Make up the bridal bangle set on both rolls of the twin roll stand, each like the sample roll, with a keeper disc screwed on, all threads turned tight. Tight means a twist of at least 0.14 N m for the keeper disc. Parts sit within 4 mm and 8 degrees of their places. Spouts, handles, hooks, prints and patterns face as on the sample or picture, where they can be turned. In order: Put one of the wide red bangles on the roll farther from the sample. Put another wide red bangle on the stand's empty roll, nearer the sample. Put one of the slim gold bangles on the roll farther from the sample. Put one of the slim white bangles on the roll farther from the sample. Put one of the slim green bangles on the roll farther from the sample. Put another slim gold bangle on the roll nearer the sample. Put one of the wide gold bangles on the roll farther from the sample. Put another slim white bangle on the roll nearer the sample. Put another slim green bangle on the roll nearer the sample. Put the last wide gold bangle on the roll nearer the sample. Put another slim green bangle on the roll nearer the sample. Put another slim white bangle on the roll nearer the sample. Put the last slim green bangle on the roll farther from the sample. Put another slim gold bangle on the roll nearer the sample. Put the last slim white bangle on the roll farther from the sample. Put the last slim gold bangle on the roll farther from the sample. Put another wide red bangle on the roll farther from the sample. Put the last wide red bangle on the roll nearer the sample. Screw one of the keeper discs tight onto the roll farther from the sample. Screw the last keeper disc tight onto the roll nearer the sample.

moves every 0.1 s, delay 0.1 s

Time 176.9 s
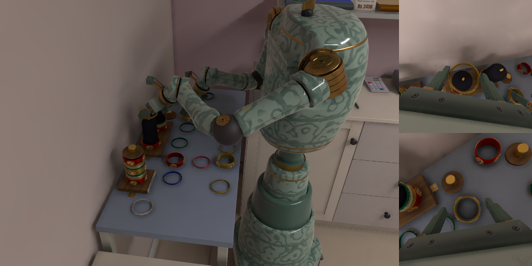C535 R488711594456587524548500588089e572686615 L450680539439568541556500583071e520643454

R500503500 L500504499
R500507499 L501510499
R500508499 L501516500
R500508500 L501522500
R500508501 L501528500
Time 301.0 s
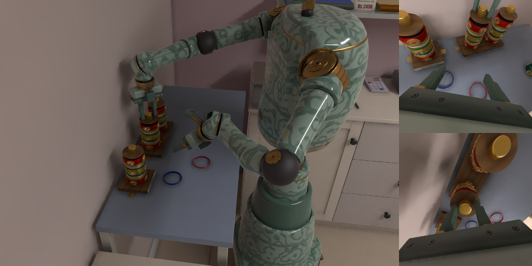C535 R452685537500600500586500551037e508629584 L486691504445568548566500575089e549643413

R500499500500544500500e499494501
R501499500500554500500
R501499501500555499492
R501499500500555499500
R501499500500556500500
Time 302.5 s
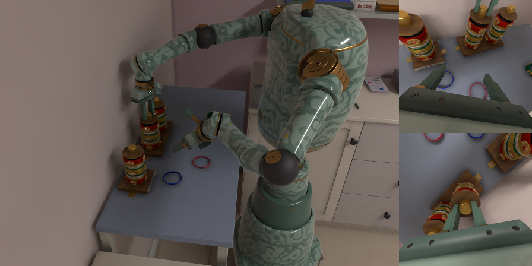C535 R452686537500600500436500424027e506623585 L485691504445568548566500575089e549643413

R501499500500555500500
R501498500500548500511
R501498500500510500500
R500499500500468500500
R500500500500448500500
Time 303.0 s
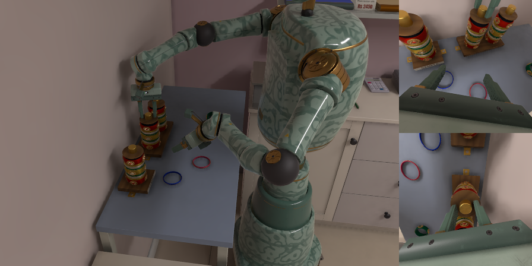C535 R452685537500600500402500480038e506620585 L486691504445568548566500575089e549643414

R500500500500445500500
R501500500500445500500
R501500501500445501500
R500499501500445501500
R501499500500444500500e500501500
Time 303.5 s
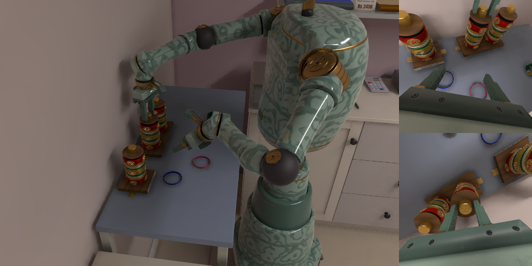C535 R452685537500600499465499406038e506624585 L486691504445568548566500575089e549643414

R501500500500444500500
R500500500500444501500
R500500500500445501500
R501499500500445500500
R501499500500445500500
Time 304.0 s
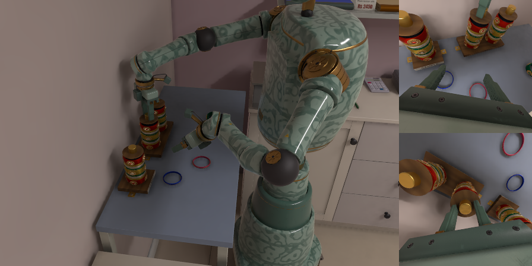C535 R452685537500600499563500423038e507626585 L485691504445568548566500575089e549643413

R501500500500445501500
R500500501500445501500
R500500501500445501500e500500499
R500500500500444501500
R500499500500452501484
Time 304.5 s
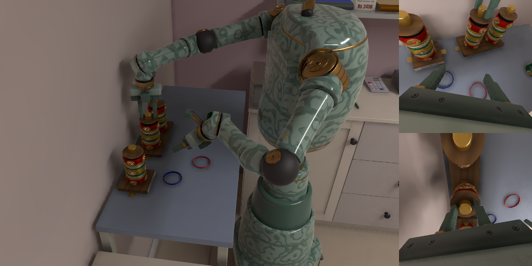C535 R452685537500600499599500514038e507628584 L485691504445568548566500575089e549643413

R501500500500491500500
R501500500501531500500
R501500500500551500500
R501499500500556499500
R501499500500556499493
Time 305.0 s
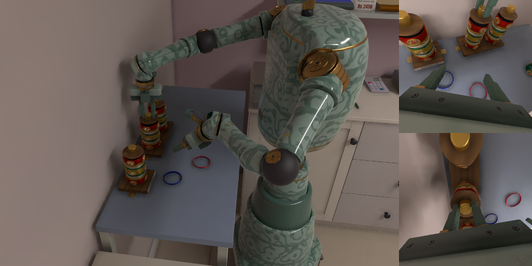C535 R452685537499600500600501490027e507628584 L485691504445568548566500575089e549643414

R501499500500555500500
R501499500500556500504e498494502
R501499500500556500500
R501499500500555500500
R501499500500555499500
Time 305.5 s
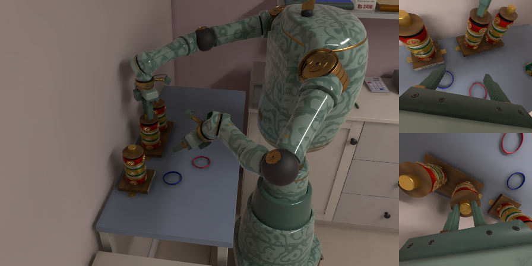C535 R452685537500600500542500409027e507625585 L485691504445568548566500575089e549643413

R500499500499555499500
R500499500500555500500
R500499500500556500500e500493502
R500499500500556500500
R500499500500555500500
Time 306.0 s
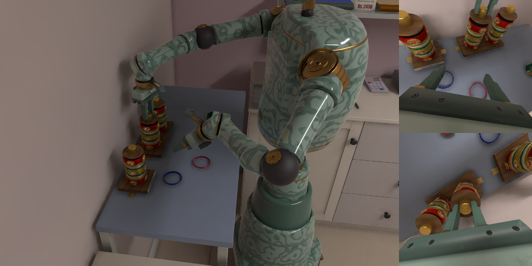C535 R452686537500600500444500417027e506623584 L486691504445568548566500575089e549643413

R500499500500554500500
R500499500500556500500
R500499500500552500500
R500499500500532500500
R501498500500512500500
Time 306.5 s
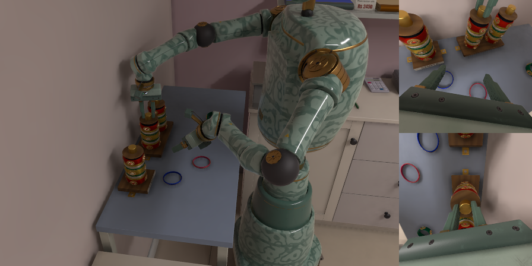C535 R452686537500600500400500499027e506621584 L486691504445568548566500575089e549643413

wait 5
R501497500
hold
hold
R501497500500477500511
R501497500500454500500e500500499
